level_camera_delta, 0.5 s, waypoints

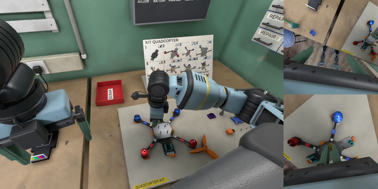R 56 487 348, 0 100 0, 6 0 100, 11. L -176 272 135, 0 100 0, 91 0 42, 110. Base. Head -25 43. Camera 1369, 0 68 73, 100 0 0

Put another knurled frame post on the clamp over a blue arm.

R501501500500625500489 L500500500 B500500500
